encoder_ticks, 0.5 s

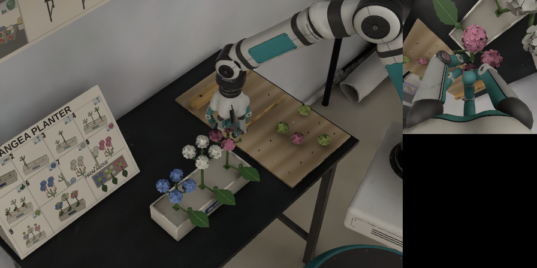R joints -7 24 109 0 46 27, 558 60 192, 0 -1 -100, 94 -34 0, 34, tips 0 -24 147, -12 6 121, 17 23 147, 12 -18 97, -24 -7 147. Torso joints 672. Base. Camera 37 1121 1545, 32 -56 -76, -87 -49 0
1969,2325,3292,2044,2574,2358,34,0,-24,147,-12,6,121,17,23,147,12,-18,97,-24,-7,147,672,0,0,2048

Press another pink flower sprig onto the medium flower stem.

1969,2318,3292,2046,2582,2356,32,0,-24,147,-12,6,122,16,22,147,12,-17,101,-20,-5,145,672,0,0,2048
